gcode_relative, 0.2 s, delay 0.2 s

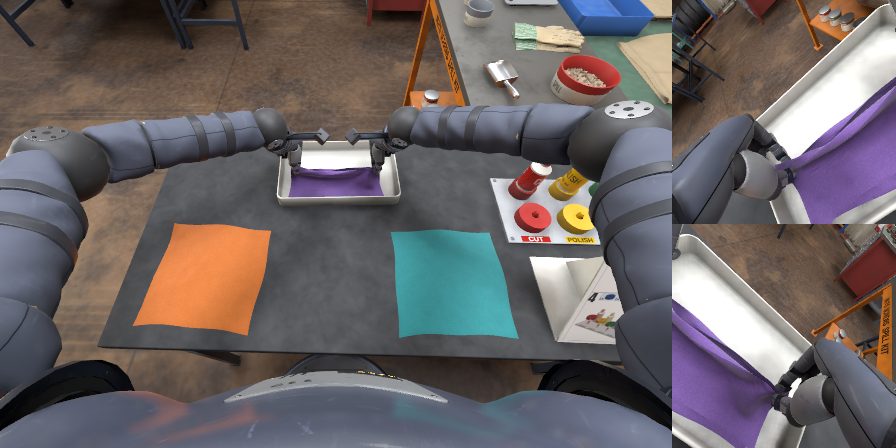R 640 -107 900, -12 0 -99, 98 15 -12, 0, tips 15 35 124, 17 50 125, 7 45 63, -10 43 56, -22 42 51. L 635 104 901, -13 0 -99, -99 9 13, 0, tips 16 -39 123, 16 -54 124, 7 -45 63, -10 -43 56, -22 -41 51. Base. Head 0 60. Camera 117 0 1504, 50 0 -87, 0 -100 0

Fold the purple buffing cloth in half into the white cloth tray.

T1 G91 G1 X4.4 Y-0.9 Z-2.7 A0.0 B0.9 C-0.4 S0.0
T2 G91 G1 X4.3 Y-0.3 Z-2.2 A0.0 B0.2 C0.1 S0.0
